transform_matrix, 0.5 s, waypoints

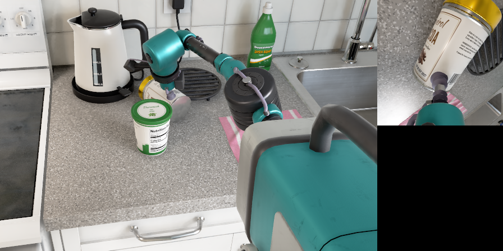R 566 -535 71, 11 -39 -92, 47 -79 39, 0. Camera 40 244 685, 41 -69 -60, -84 -54 5
matrix: 0.876 0.470 0.107 0.566 0.472 -0.792 -0.388 -0.535 -0.098 0.391 -0.915 0.071; gripper: 0.000

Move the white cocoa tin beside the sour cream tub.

matrix: 0.873 0.473 0.119 0.514 0.479 -0.786 -0.390 -0.509 -0.091 0.397 -0.913 0.091
